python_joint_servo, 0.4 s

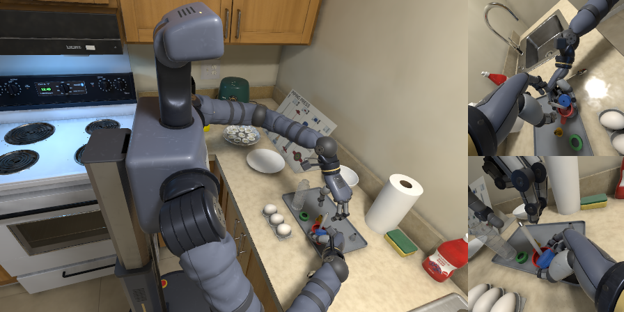R joints 25 34 -42 90 80 -33 23, 544 -51 961, -12 82 -56, 99 15 0, 31, tips 15 15 124, 15 78 125, 6 45 63, -10 43 56, -22 42 51. L joints 74 21 -77 89 78 -60 -6, 540 -47 1078, 0 1 -100, -33 94 0, 50, tips 15 -14 124, 24 -79 125, 6 -79 125, -10 -41 64, -22 -39 56. Torso joints 830. Base. Camera 50 -524 1719, 21 77 -61, 98 -20 9
right.servo_j([0.433, 0.589, -0.739, 1.569, 1.400, -0.568, 0.404])
right.gripper.move(0.031)
right.move_thumb(0.015, 0.015, 0.124)
right.move_index(0.015, 0.078, 0.125)
right.move_middle(0.006, 0.045, 0.063)
right.move_ring(-0.010, 0.043, 0.056)
right.move_little(-0.022, 0.042, 0.051)
left.servo_j([1.285, 0.375, -1.349, 1.560, 1.359, -1.039, -0.105])
left.gripper.move(0.050)
left.move_thumb(0.015, -0.014, 0.124)
left.move_index(0.024, -0.079, 0.125)
left.move_middle(0.006, -0.079, 0.125)
left.move_ring(-0.010, -0.041, 0.064)
left.move_little(-0.022, -0.039, 0.056)
torso.move(0.830)
base.move(0.000, 0.000, 0.000)

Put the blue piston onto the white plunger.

right.servo_j([0.433, 0.587, -0.740, 1.564, 1.401, -0.568, 0.400])
right.gripper.move(0.015)
right.move_thumb(0.015, 0.036, 0.120)
right.move_index(0.017, 0.056, 0.121)
right.move_ring(-0.011, 0.043, 0.055)
right.move_little(-0.021, 0.041, 0.051)
left.servo_j([1.270, 0.323, -1.389, 1.743, 0.790, -1.297, 0.934])
left.move_middle(0.006, -0.080, 0.125)
left.move_ring(-0.010, -0.041, 0.066)
left.move_little(-0.021, -0.039, 0.059)
